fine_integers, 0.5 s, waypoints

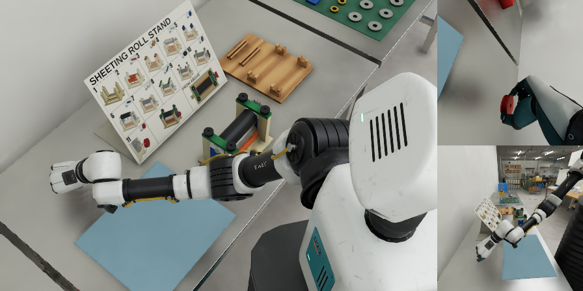R 532 -534 51, 10 -59 -80, 99 17 0, 23, tips 15 20 124, 15 71 125, 6 45 63, -10 41 56, -22 42 51. Base. Camera 282 245 1233, -12 -56 -82, -98 22 0
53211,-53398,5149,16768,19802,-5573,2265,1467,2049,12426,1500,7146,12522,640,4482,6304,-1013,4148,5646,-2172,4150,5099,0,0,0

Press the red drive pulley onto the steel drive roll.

46009,-53441,12924,16790,19793,-5568,712,1668,3551,12125,1697,5628,12220,640,4484,6349,-1013,4348,5546,-2136,4152,5077,-9,-10,2
